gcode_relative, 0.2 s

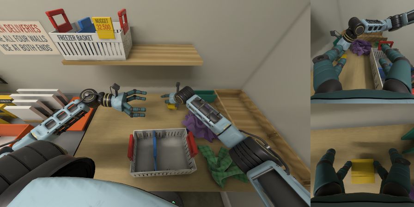R 622 93 61, 53 33 -78, 38 -92 -13, 112, tips 19 -68 131, 19 68 130, -19 36 135, -19 -35 135. L 403 192 215, 36 -92 -17, -93 -37 3, 86, tips 19 51 131, 19 -51 131, -19 -49 131, -19 51 131. Base. Head 20 48. Camera 127 30 569, 62 23 -75, 35 -94 0

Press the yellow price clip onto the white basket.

T1 G91 G1 X-5.5 Y-32.6 Z28.2 A7.4 B6.8 C-7.5 S111.5
T2 G91 G1 X23.1 Y-47.2 Z5.4 A2.5 B-3.1 C0.3 S80.0
T2 M100 (thumb) 0.0 -4.3 0.4
T2 M100 (index) 0.0 -0.9 0.3
T2 M100 (ring) 0.0 -1.4 0.0
